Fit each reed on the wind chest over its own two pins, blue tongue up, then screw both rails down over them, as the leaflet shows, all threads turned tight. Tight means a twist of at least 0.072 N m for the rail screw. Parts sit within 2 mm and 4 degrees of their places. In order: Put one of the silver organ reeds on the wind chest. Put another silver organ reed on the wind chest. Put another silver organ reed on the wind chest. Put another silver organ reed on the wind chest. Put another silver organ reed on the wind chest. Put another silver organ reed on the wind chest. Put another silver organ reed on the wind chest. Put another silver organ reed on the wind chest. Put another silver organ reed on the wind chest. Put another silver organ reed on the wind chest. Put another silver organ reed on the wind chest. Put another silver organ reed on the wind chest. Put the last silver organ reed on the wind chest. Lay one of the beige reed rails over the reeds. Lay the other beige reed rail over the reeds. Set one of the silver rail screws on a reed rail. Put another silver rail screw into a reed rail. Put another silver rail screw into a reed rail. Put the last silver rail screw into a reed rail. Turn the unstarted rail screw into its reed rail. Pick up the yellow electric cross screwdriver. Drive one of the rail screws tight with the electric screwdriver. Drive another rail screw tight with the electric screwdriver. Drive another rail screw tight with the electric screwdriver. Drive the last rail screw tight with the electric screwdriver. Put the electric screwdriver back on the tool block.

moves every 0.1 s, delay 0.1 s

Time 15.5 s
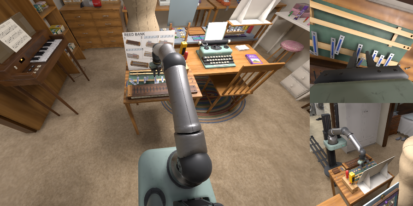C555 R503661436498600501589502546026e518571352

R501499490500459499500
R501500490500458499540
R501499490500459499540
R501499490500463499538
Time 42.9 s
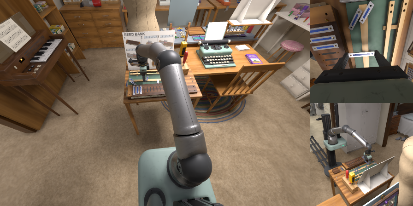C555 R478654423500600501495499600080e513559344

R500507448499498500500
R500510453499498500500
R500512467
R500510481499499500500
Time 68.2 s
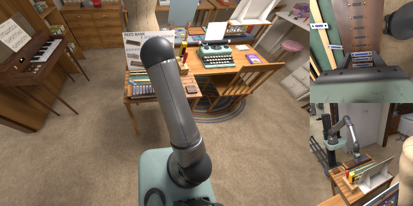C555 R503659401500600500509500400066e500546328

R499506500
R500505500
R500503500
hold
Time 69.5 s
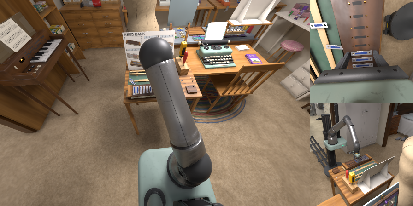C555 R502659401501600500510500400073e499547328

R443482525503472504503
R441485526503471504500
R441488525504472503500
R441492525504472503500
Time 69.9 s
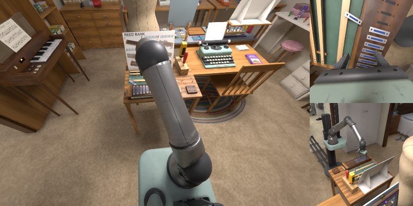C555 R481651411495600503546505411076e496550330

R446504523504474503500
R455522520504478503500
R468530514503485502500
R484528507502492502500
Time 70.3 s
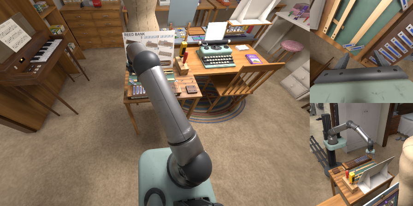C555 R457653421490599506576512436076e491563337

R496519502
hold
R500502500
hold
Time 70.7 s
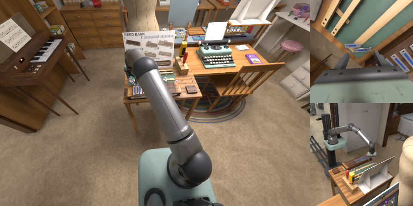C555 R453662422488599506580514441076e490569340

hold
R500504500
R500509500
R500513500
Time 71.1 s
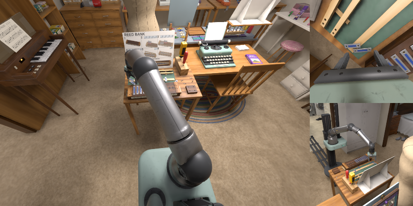C555 R453663423487599507580514441076e490569340

R500514500
R500511500
R500506500
hold
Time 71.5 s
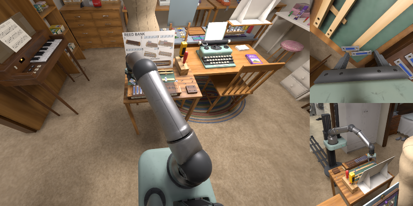C555 R453668423487599507580514441076e489572342

hold
R500500500500500499477
hold
hold
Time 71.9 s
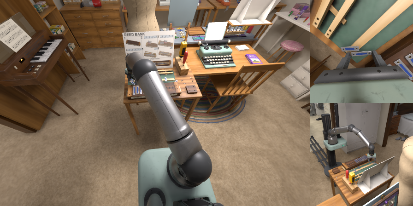C555 R453668423488599507580513441062e489572342

hold
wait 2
R500490500
R502479499500501500500
R513472495499506501500
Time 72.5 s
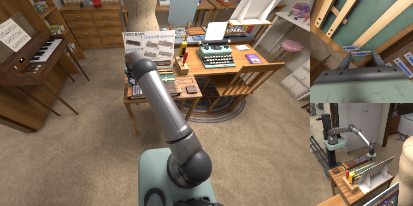C555 R453665422488599507580513441062e489571341

R527472490497511501500
R541481485496517501500
R550494481495521501500
R554500480494523501500
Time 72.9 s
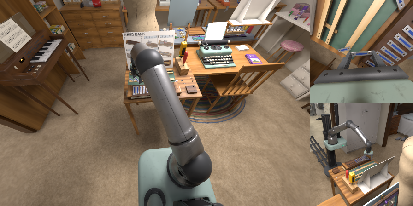C555 R467656417488599505566512426062e494559337

R555501480494524501500
R554501480494523501500
R554501480495523501500
R552501481495522500500
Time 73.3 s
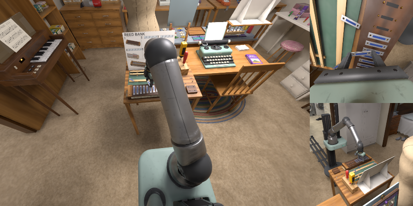C555 R494656407486599501531505405062e505547332

R547502482495520500500
R531506488496514500500
R517508494498507500500
R506506498
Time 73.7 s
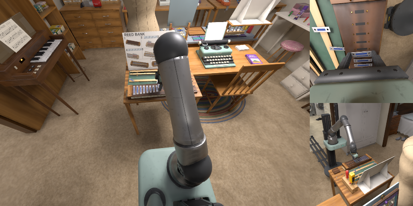C555 R508658402486599499510500401062e510544331

hold
hold
hold
R500502500500501500500
R500505500
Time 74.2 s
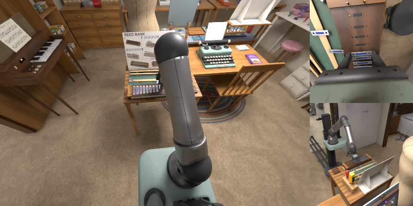C555 R509659401486599499509500400062e510545331

R500506500
R500505500
hold
R500501500
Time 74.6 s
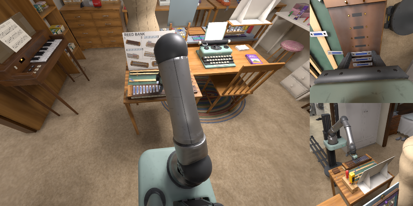C555 R509661401486599499508500400062e510546332

hold
hold
R500501500500500500510
R500501500500500500507
hold
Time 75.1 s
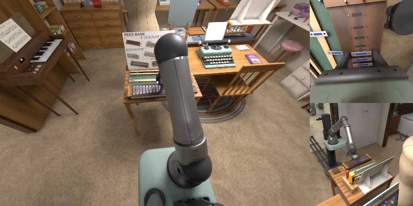C555 R509661401486599499509500400072e510546332

hold
R500496501500498500500
R500489503501495499500
R499487509503486499485e499498498
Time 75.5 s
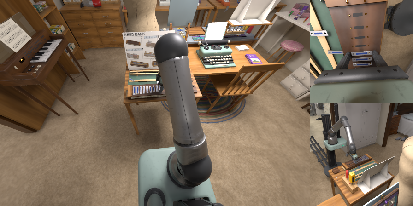C555 R509660401486599499511500401069e510546332

R497490517505471499500
R496495522506462498486
R496497523507460497500
R496498523507460497486
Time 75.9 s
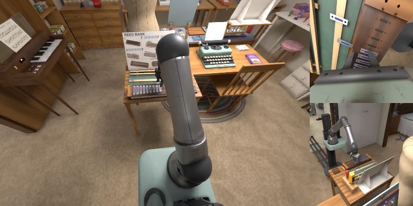C555 R507656410490599502559508420040e512547334

R497500523506461497500
R497503522506462497500
R496507521506463497500
R497510518505470497500
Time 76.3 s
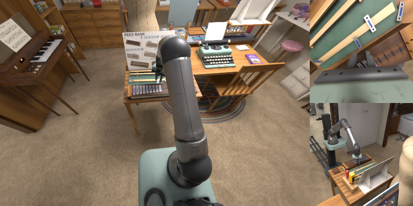C555 R506657419492600505591509461026e515551338

R498513511503481498500
R498511506501490499500
R500506502501496499500
hold
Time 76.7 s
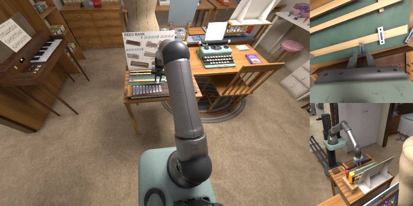C555 R505662423493600506599507486026e516556343

R500500500500500500500
R500500500
hold
R500502500
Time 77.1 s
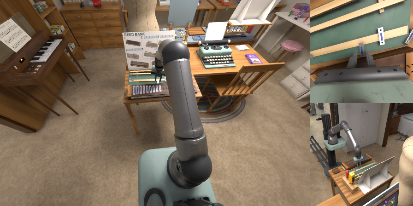C555 R505662423494600506599507486026e516556343

R500507500
R500511500
R500514500500500499500
R500513500
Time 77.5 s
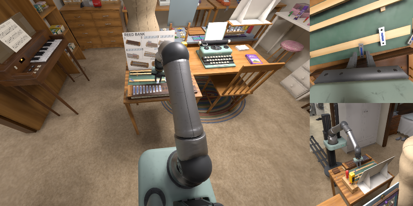C555 R505665423494600506599507486026e516557344

R500508500
R500504500
hold
hold
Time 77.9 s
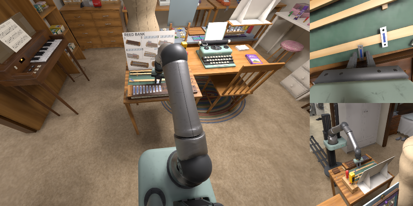C555 R505669423495600506599506486026e515559345

R500499500500501500481
hold
R500500500
hold
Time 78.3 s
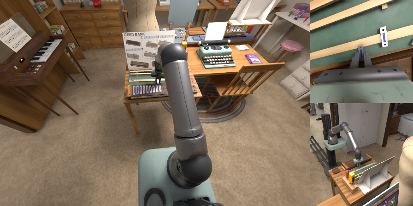C555 R505668423495600507599506486013e515559345

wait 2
R500492500
R500481499
R502466495499498500500
R505458490497496500500
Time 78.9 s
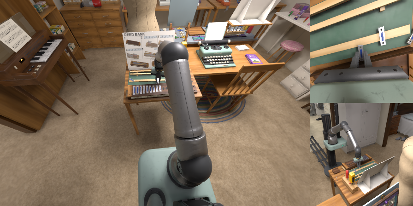C555 R505663423495600506599506486013e515557343

R512468476494492501500
R517486463490489502500
R519504459489487502500
R517517463490488502500
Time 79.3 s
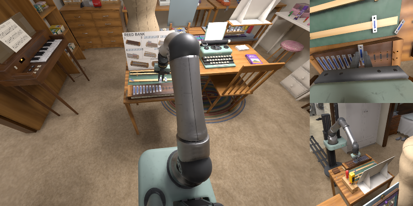C555 R511652411492600496600508498013e520548337

R512520474493492502500
R507514485496495502500
R503507494
R501503498
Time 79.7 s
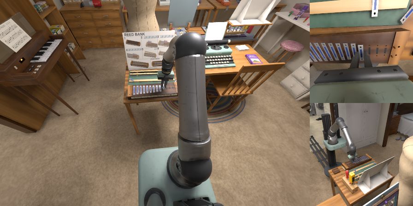C555 R516659401491599486599511509013e525547337

hold
hold
R500502501499500499500
R500504501498500499500
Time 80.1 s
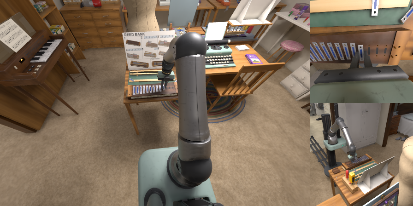C555 R516659401491599486599511509013e525547337

R500505500
R500503500
R500502500
hold
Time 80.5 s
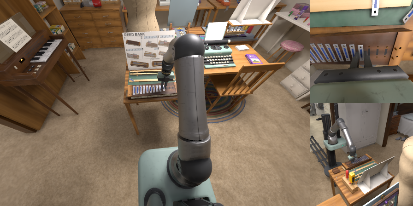C555 R516661401492598484599510509013e525549338

hold
hold
R500500500500500500510
R500500500500500500505
hold
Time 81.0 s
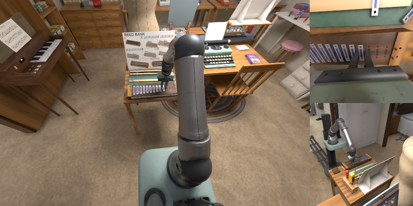C555 R516661401491598484599510509020e525549338

hold
R499496501
R497490502
R483489508502505498516
R459493519504513495500
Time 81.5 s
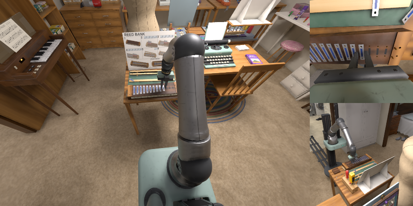C555 R515659401491598484599510509018e525548338

R443499525505518494533
R442503526506518494500
R446504526507517494516
R445504526507517495500
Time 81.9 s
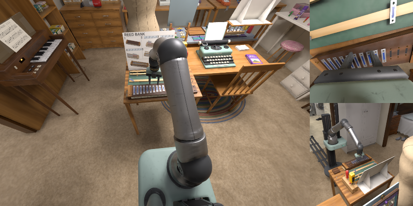C555 R494658411497600492599502486051e510553339

R445504525507518496500
R446504525507517497500
R447504525508517497500
R449504525508516497500
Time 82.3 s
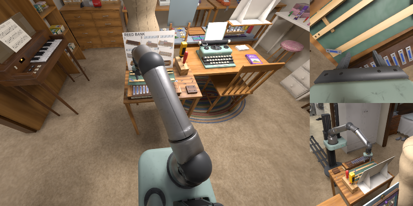C555 R470659423503600502592498461067e494567341

R457504520506513498500
R470503514505509499500
R484501508503506499500
R493500503
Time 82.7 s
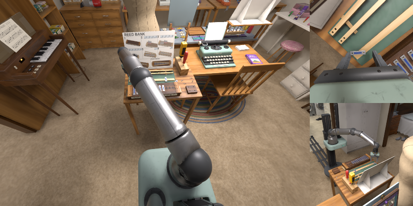C555 R452661431508599510582499443067e484585344

hold
hold
hold
R500505500
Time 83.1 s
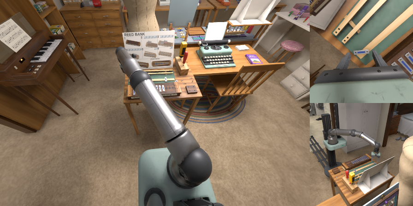C555 R450661432509599511581499441067e483588345

R500509500
R500513500
R500514501
R500511501
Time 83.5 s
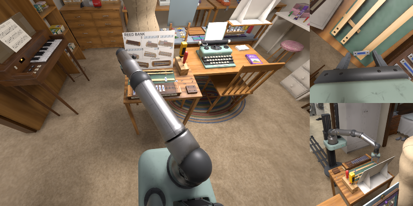C555 R450664432509599511581499441067e483590345

R500506500
hold
R499501500
hold
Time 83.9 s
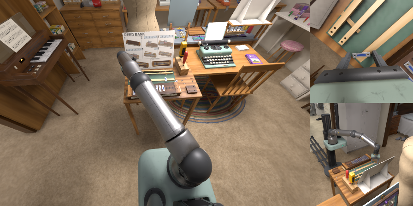C555 R450667432509599511581499441067e483592346

R500500500500500501478
hold
hold
hold
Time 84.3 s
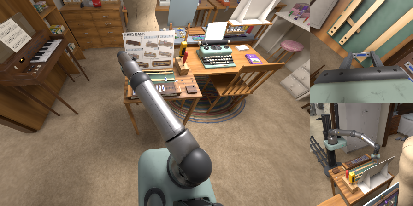C555 R450667432508599511581500441055e483591346

hold
hold
R504489499500502500500
R510479496500504500500
R528477489500509500500
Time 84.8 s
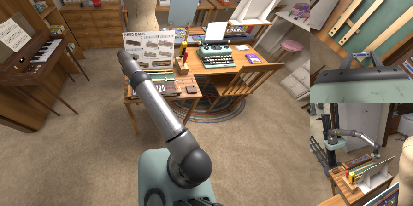C555 R451664432508599511580500440055e483589345

R546483481500515500500
R557488477500519500500e511448480
R560494476499520500500e512458482
R561498475499521500500
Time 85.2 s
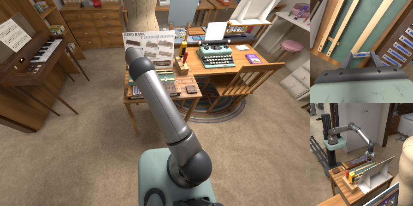C555 R471658424510599509564501423055e487568338

R562498475499521500500
R562499475499521499500
R561499476499520499500
R559500476500520499500
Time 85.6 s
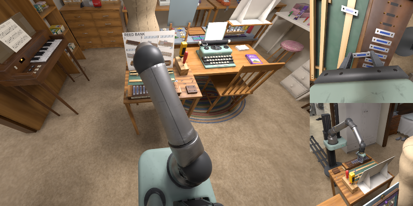C555 R498657412512599505536500407055e494554332

R557501477500519499500
R545504482500515499500
R529506488499510499500
R514505494499505499500
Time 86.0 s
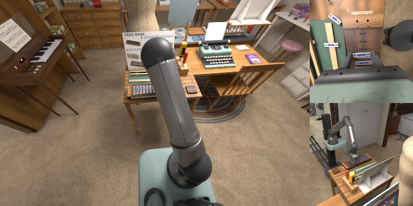C555 R520658403513599502512500401055e500547330

hold
hold
hold
R499502501
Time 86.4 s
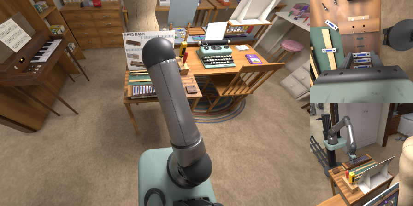C555 R522659402514599501509500400055e501547330

R499504501501500501500
R499505500
R500505500
hold
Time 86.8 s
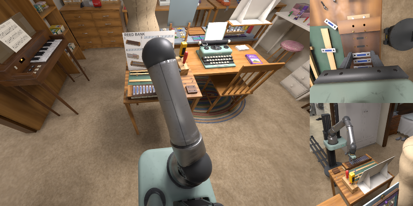C555 R522661403513599502509501400055e501548331

hold
hold
R500500500500499500510
R500500500500499500507
R500500500500500500500
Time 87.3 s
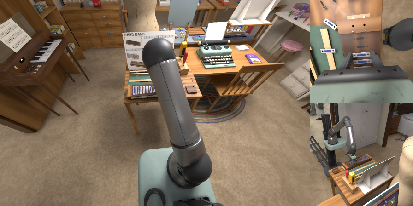C555 R522661403513599502509500400057e501548331

hold
R500499500
R500493502
R500487508500500501500
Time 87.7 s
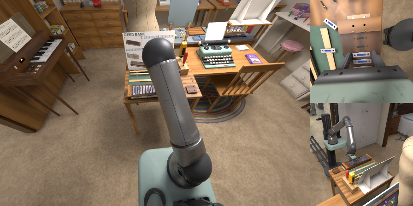C555 R522661403514599502509500400062e501548331

R500489530500501504503
R501496553499503507500
R502503559499503508500
R502506552500502507500
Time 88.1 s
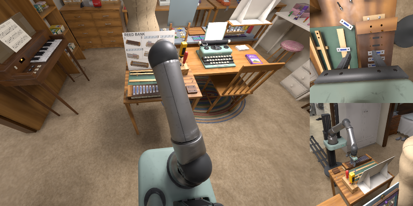C555 R522657418507600500506500400065e506553337

R501509537500502505500
R500511522500501503500
R499506510
R500502503
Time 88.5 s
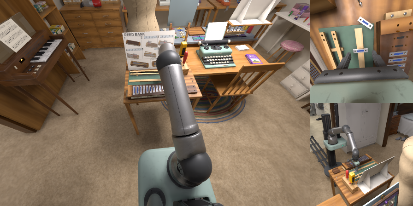C555 R523661432500600500505500400065e512568349

hold
hold
R500504500
R500509500
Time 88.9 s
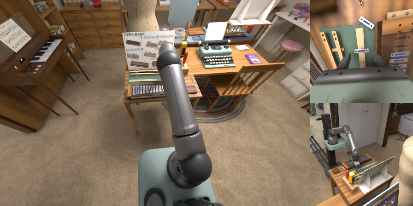C555 R523661433500600500505500400065e513568349

R500513500
R500514500
R500511500
R500506500
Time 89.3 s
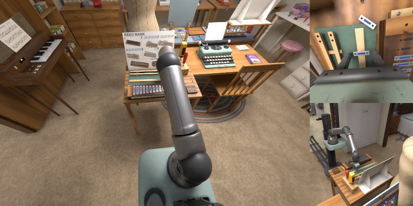C555 R523667433500600500505500400065e512571350

hold
hold
R500500500500500500477
hold
hold
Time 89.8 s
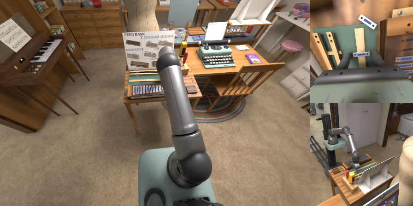C555 R523668433500600500505500400065e512571351

hold
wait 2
R500488498
R501477493
R505472475500499500500
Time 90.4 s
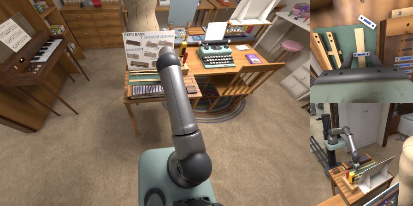C555 R523666432500600500505500400051e512570350

R508476456500498500500
R510486445500498500500
R510499445499498500500
R507508458
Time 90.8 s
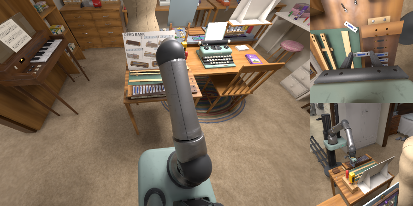C555 R526656416500600501507501400051e512552339

R504509474499499500500
R502506488499499500500
hold
hold
